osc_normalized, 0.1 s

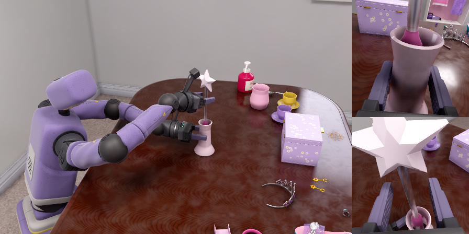R 547 -249 224, 93 26 -26, 27 -96 0, 44. L 548 -252 77, 71 -71 1, -71 -71 0, 43. Camera -71 -1169 822, 41 75 -52, 87 -49 -1

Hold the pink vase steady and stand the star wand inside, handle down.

[-0.031, -0.008, 0.004, 0.000, 0.000, 0.000, -0.29, 0.000, 0.000, 0.000, 0.000, 0.000, 0.000, -0.03]
